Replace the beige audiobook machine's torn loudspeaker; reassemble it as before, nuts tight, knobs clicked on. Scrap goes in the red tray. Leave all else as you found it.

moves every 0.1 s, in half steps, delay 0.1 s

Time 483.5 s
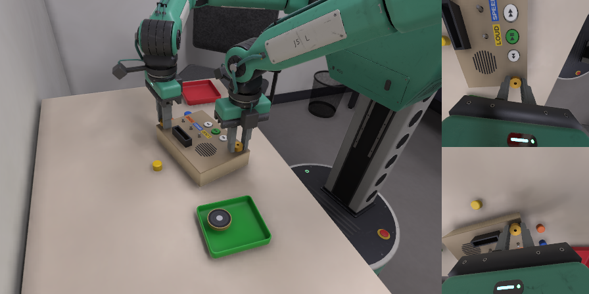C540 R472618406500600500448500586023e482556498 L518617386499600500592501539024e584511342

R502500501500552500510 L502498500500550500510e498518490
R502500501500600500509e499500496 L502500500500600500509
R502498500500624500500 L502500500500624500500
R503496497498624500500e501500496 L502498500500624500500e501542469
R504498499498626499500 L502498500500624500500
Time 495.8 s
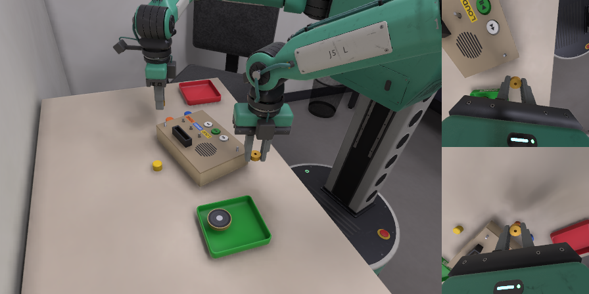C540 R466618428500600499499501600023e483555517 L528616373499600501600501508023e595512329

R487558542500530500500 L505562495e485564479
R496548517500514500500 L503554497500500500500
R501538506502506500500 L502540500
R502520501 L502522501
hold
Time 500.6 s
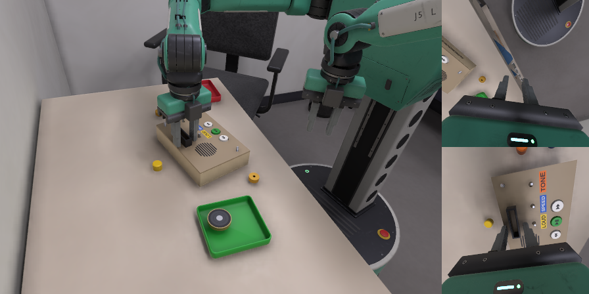C540 R487619390500600500580500560034e483557482 L562600384500600500597500475030e616502321

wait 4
R500498502
hold
hold
R500498500500502500466
hold
R502498501500500500500
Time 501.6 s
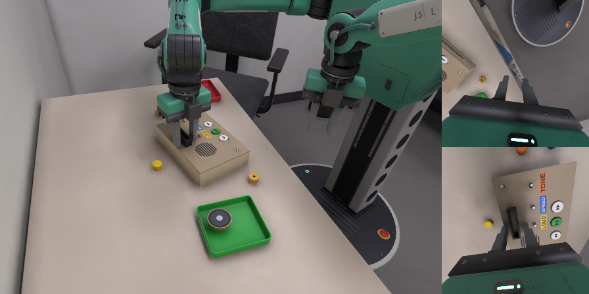C540 R487619390500600500580500560032e483557483 L562600384499600500597500475030e616502321

hold
hold
R502488500
R502474500
R497458503
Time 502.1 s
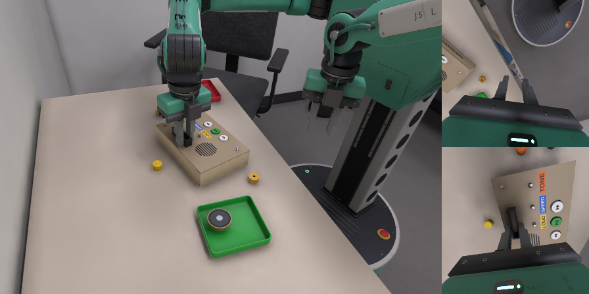C540 R487619390500600500580500560017e483557483 L562600384500600500597500475030e616502321

R490452509e499478506
R465460518e499478513
R436478532e497490523
R410494546e496500534
R393496554
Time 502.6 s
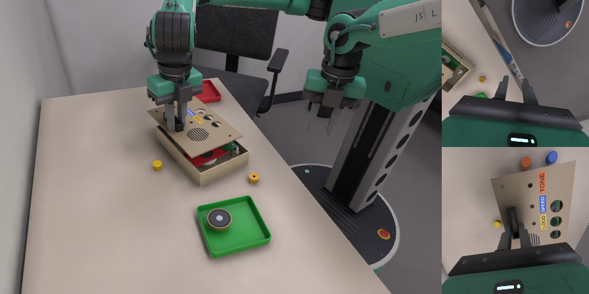C540 R480610394500600500580500560017e483552486 L562601384500600500597500475030e616503321

R388500555
R388500555
R386498556e500500518
R386498556 Le496502499
R390512555
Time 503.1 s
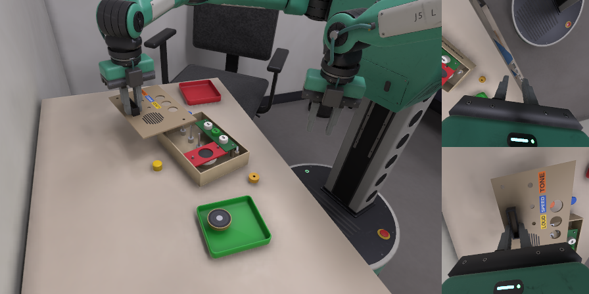C540 R450610408500600500580500560017e482553495 L562600384500600500597500475030e616503321

R399534550
R419564540
R446582525
R474580512
R493560504 L502498500
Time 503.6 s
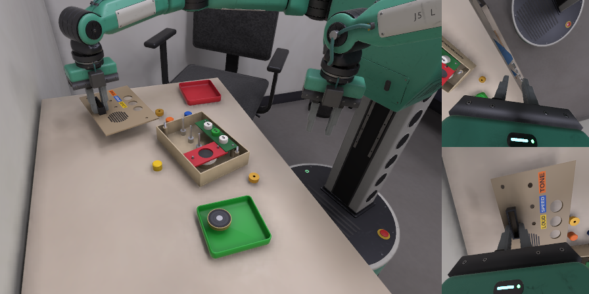C540 R427622419500600500580500560017e482558493 L562600384500600499597500475030e616503321

R502530500
R504510499
hold
hold
R502498500
